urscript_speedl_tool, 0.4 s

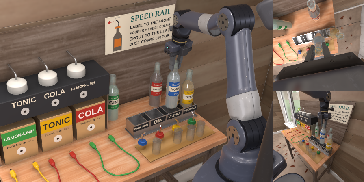R 202 847 1551, -5 100 8, 82 -1 57, 27. Base. Camera 1125, 2 53 85, 100 -5 0

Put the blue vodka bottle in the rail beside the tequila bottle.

speedl(in_tool([0.000, 0.000, 0.007, 0.00, 0.00, 0.00]), a=5)
rq_move(254)
set_base([0.000, 0.000, 0.000])
